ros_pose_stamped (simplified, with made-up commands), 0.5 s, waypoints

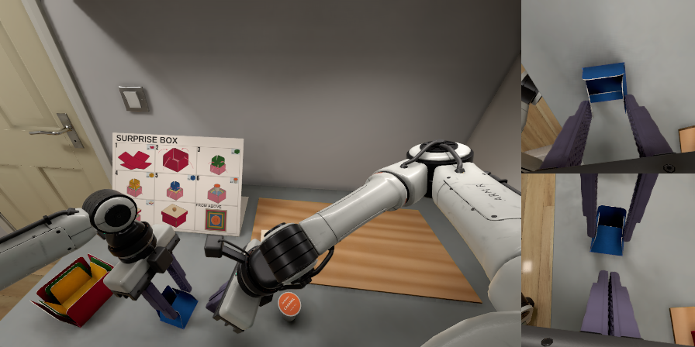R 381 -70 83, 38 37 -85, 69 -73 -1, 2. L 442 -3 56, -17 -17 -97, 70 -71 0, 46. Base. Camera 147 -44 549, 72 -41 -56, -50 -87 0
right_pose: {position: {x: 0.3808, y: -0.0697, z: 0.0832}, orientation: {x: -0.895, y: -0.354, z: -0.251, w: 0.105}}
right_gripper: {position: 0.0023}
left_pose: {position: {x: 0.4417, y: -0.0034, z: 0.0565}, orientation: {x: 0.918, y: 0.378, z: -0.113, w: 0.046}}
left_gripper: {position: 0.0462}
base: {forward: 0.0000, left: 0.0000, turn_left: 0.000}

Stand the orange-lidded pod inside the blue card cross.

right_pose: {position: {x: 0.3276, y: -0.1885, z: 0.0973}, orientation: {x: -0.983, y: -0.176, z: -0.042, w: 0.026}}
right_gripper: {position: 0.0678}
left_pose: {position: {x: 0.4532, y: 0.0107, z: 0.1255}, orientation: {x: 0.918, y: 0.377, z: -0.115, w: 0.049}}
left_gripper: {position: 0.0428}
base: {forward: 0.0001, left: 0.0001, turn_left: 0.000}
